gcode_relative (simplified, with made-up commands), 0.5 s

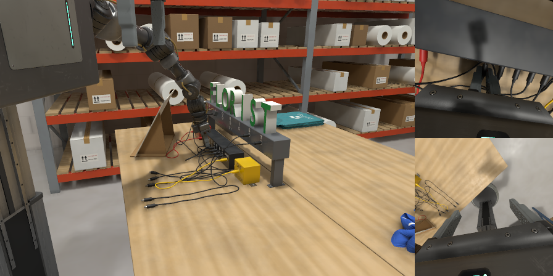R 379 -77 534, 0 0 -100, 0 -100 0, 110. L 304 758 48, 20 12 -97, 50 -87 0, 11. Base. Camera 580 -557 530, -19 93 -32, 98 20 -1

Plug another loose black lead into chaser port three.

T2 G91 G1 X11.5 Y5.4 Z0.5 A0.0 B0.0 C0.0 S0.0
M100 (base) -0.1 0.0 0.0
